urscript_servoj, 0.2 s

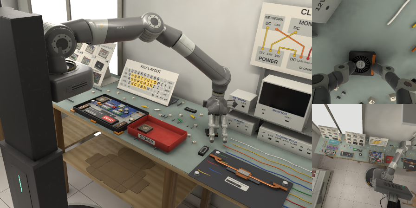R joints 18 83 -39 57 32 64 66, 620 -418 32, 0 0 -100, -79 -61 0, 33, tips 0 -30 176, 30 124 157, 0 26 178, -30 124 157. Torso joints 908. Base. Camera -566 -876 768, 74 50 -45, 59 -81 6
servoj([0.3211, 1.4407, -0.6820, 0.9953, 0.5606, 1.1235, 1.1561])
rq_move(200)
set_thumb([0.000, -0.030, 0.176])
set_index([0.030, 0.124, 0.157])
set_middle([0.000, 0.026, 0.178])
set_ring([-0.030, 0.124, 0.157])
set_torso([0.908])
set_base([0.000, 0.000, 0.0000])

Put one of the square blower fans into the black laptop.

servoj([0.3229, 1.4443, -0.6793, 0.9909, 0.5625, 1.1241, 1.1558])
rq_move(226)
set_thumb([0.000, 0.006, 0.160])
set_index([0.030, 0.118, 0.163])
set_middle([0.000, -0.024, 0.149])
set_ring([-0.030, 0.117, 0.163])
set_base([0.000, 0.000, 0.0002])
